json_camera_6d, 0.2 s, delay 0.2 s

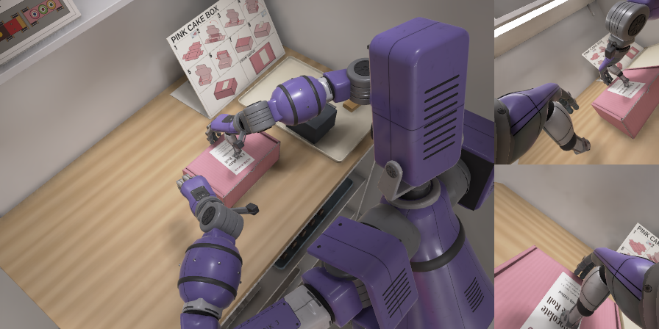R -72 -55 1388, -5 57 82, -80 -52 31, 71, tips 15 -3 122, 21 83 125, 4 83 125, -13 83 121. L -117 87 1174, -15 32 93, 47 85 -22, 62, tips 15 -8 125, 21 -85 126, 4 -85 125, -13 -86 122. Base. Camera 1178, -2 -60 -80
{"right": {"position": [-0.072, -0.055, 1.388], "rotation": [-0.600, 0.640, -0.480, -0.798, -0.518, 0.307], "gripper": 0.071, "thumb": [0.015, -0.003, 0.122], "index": [0.021, 0.083, 0.125], "middle": [0.004, 0.083, 0.125], "ring": [-0.013, 0.083, 0.121]}, "left": {"position": [-0.117, 0.087, 1.174], "rotation": [0.869, -0.408, 0.280, 0.472, 0.853, -0.222], "gripper": 0.062, "thumb": [0.015, -0.008, 0.125], "index": [0.021, -0.085, 0.126], "middle": [0.004, -0.085, 0.125], "ring": [-0.013, -0.086, 0.122]}, "base": [0.000, 0.000, 0.000]}

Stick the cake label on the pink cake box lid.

{"right": {"position": [-0.068, -0.058, 1.379], "rotation": [-0.600, 0.641, -0.479, -0.798, -0.525, 0.296], "gripper": 0.067, "thumb": [0.015, 0.003, 0.123], "index": [0.021, 0.084, 0.125], "middle": [0.004, 0.084, 0.125], "ring": [-0.013, 0.084, 0.121]}, "left": {"position": [-0.117, 0.087, 1.174], "rotation": [0.869, -0.408, 0.280, 0.472, 0.853, -0.222], "gripper": 0.063, "thumb": [0.015, -0.008, 0.125], "index": [0.021, -0.085, 0.126], "middle": [0.004, -0.085, 0.125], "ring": [-0.013, -0.086, 0.122]}, "base": [0.000, 0.000, 0.000]}
